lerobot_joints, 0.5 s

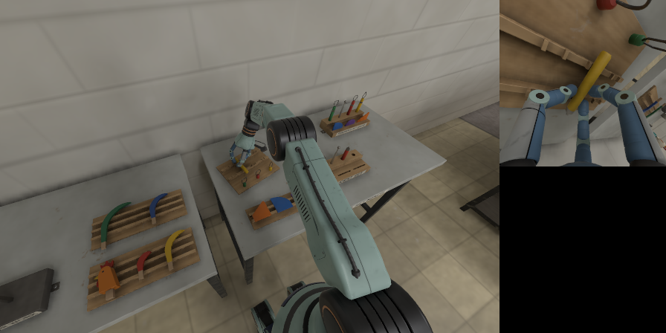R joints 10 65 46 24 76 -123, 618 -16 35, -14 41 -90, -21 88 43, 19, tips 0 -18 147, 15 10 145, -14 10 145. Torso joints 274. Base. Camera 43 179 720, 59 -26 -76, -40 -91 0
{"j1.pos": 9.8, "j2.pos": 64.9, "j3.pos": 45.9, "j4.pos": 24.1, "j5.pos": 75.8, "j6.pos": -122.9, "grip.pos": 14, "thumb_x.pos": 0.0, "thumb_y.pos": -18.3, "thumb_z.pos": 146.5, "index_x.pos": 14.6, "index_y.pos": 9.7, "index_z.pos": 145.3, "middle_x.pos": -14.2, "middle_y.pos": 9.7, "middle_z.pos": 145.5, "t1.pos": 274.5, "forward.pos": 0.0, "left.pos": 0.0, "turn_left.pos": 0.0}

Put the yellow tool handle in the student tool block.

{"j1.pos": 10.5, "j2.pos": 61.8, "j3.pos": 48.7, "j4.pos": 24.1, "j5.pos": 75.7, "j6.pos": -123.1, "grip.pos": 3, "thumb_x.pos": 0.0, "thumb_y.pos": -11.9, "thumb_z.pos": 143.9, "index_x.pos": 13.7, "index_y.pos": 5.6, "index_z.pos": 144.3, "middle_x.pos": -11.5, "middle_y.pos": 4.8, "middle_z.pos": 143.5, "t1.pos": 274.5, "forward.pos": -0.1, "left.pos": 0.2, "turn_left.pos": 0.0}
